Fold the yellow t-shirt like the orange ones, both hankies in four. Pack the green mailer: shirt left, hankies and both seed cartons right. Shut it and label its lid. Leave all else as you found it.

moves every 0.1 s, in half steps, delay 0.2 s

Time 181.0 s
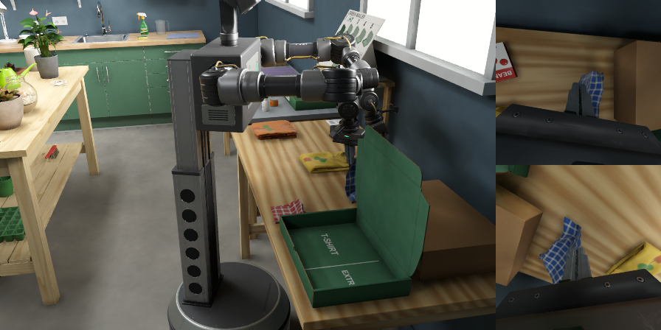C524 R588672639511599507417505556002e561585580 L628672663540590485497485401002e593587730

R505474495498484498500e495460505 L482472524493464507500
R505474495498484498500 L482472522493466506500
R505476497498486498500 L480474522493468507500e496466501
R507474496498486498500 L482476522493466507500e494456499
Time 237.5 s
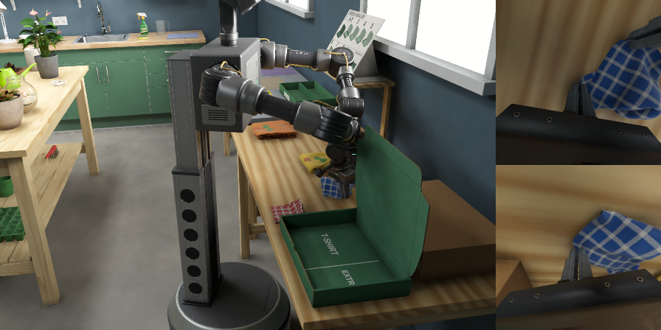C524 R586708638521597512452500588004e558615576 L598708667506596473403500476004e593603734

hold
L500504500
hold
hold
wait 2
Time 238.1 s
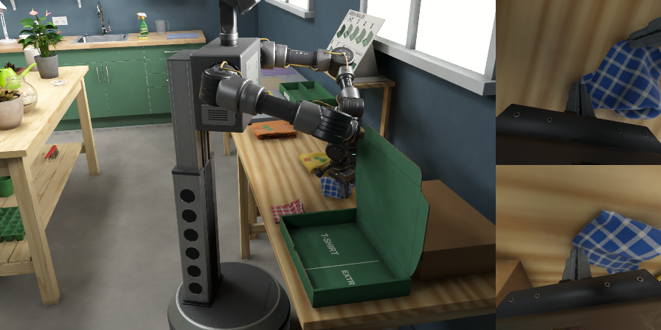C524 R586708638521597512452500588002e558615576 L598708667506596473403500476002e593603734

R500496500498498500500 L500498502500496502500
R502490500496496499500 L501490504499490504500
R504480499494494499500 L501480506499484506500
R502470500492492500500 L499472506500478508500
R502460500489490498500 L498462509498472511500
R504458499487488498500 L498458511498468511500
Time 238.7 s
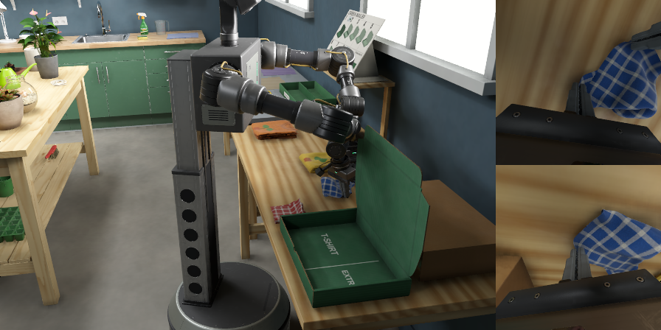C524 R586706638521597509449503586002e559612577 L599705667505596473405497468002e593601736

R506462501489486498500 L498462511498464511500
R508468500494484499500 L498470509498464511500
R506474499496484501500 L498474509498464511500
R506476499498486500500 L498476509500464508500
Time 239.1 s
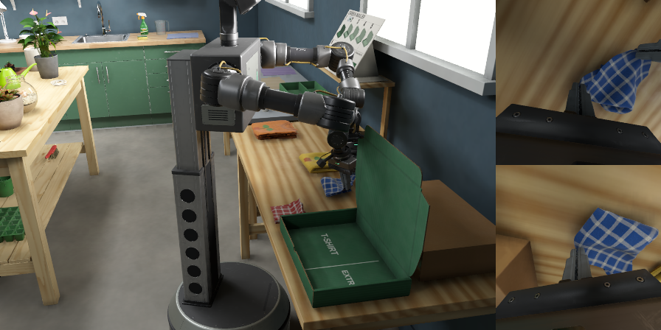C524 R587698638522597504442510581002e561605580 L598698669505596473416489447002e593597741

R504478501498486500500 L497478507498462509500
R506478501498484500500e502474502 L498478509498462509500
R506478501498484500500 L498478509500464508500
R506478501498484502500 L496478511500464508500
